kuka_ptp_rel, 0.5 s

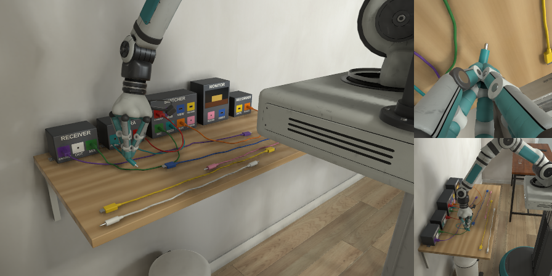R joints -23 46 99 25 37 -95, 542 272 995, -9 24 -97, -12 96 25, 0, tips 0 -9 150, 6 -3 150, 9 5 151, 0 5 149, -5 -2 150. Torso joints 862. Base. Camera -161 588 1336, 71 -59 -38, -63 -77 1

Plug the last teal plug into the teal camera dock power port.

PTP_REL {A1 -3.13, A2 0.30, A3 -1.93, A4 -17.31, A5 -1.75, A6 -7.27}
GRIP(79.6)
